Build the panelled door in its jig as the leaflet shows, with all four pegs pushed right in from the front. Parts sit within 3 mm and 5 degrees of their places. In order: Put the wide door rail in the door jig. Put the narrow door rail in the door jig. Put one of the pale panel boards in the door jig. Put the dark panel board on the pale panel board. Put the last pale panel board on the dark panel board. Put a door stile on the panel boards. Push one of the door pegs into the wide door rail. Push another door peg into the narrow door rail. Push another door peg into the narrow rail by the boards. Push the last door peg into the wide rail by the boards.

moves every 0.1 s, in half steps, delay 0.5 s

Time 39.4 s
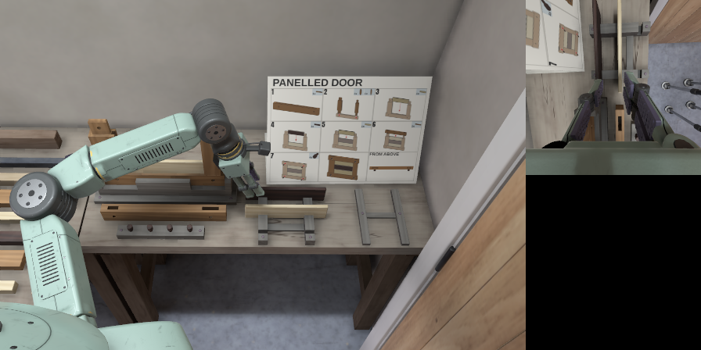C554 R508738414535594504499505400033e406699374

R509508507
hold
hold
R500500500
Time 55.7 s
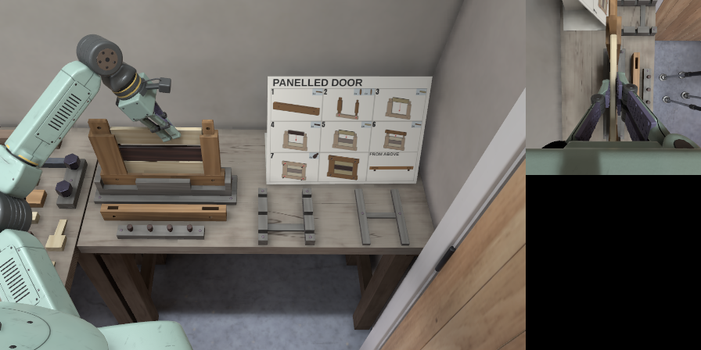C554 R456711431542591502501501400008e386695362

R500502500500500500509
hold
hold
hold
hold
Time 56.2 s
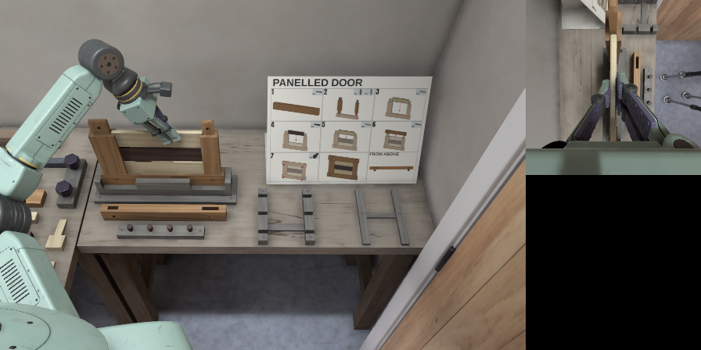C554 R456713431542591502501501400008e385696362

R500486500500500500509
R500470500
R500454500
R501446497501500504500
R506456481505498515500
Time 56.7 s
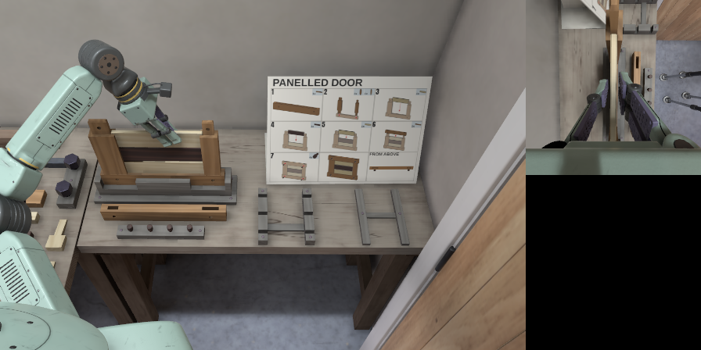C554 R456713431542591502501501400017e385696362

R510472464510496526520
R510492452509496535500
R508510446505498537500
R507534449503496537500
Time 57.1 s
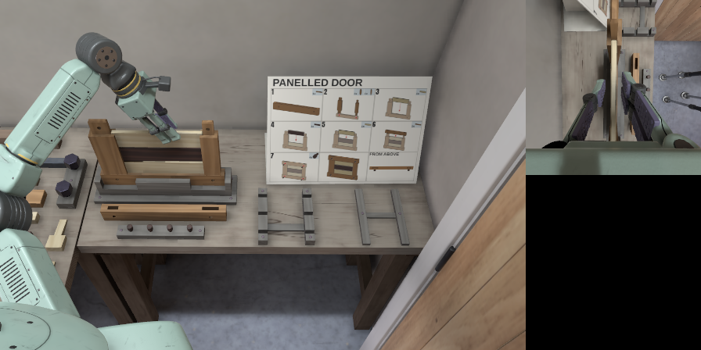C554 R456708431542591502501501400026e387693362

R503556454503496537500
R497578463501496538500
R493592470498496537500
R491606480497498537500
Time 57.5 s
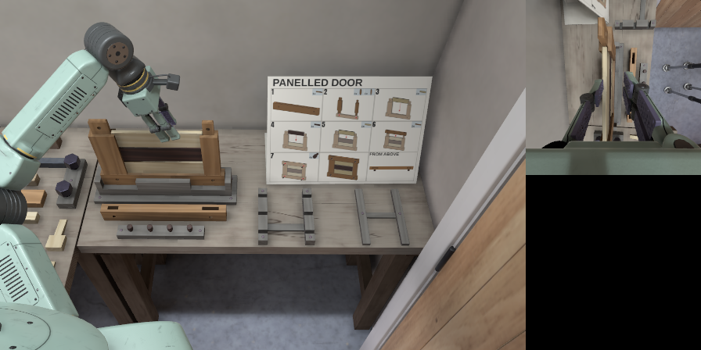C554 R457701424526596507503507400036e388683360

R490606489495498534500
R488606491493498532500
R485604493490500531500
R483590494491500527500
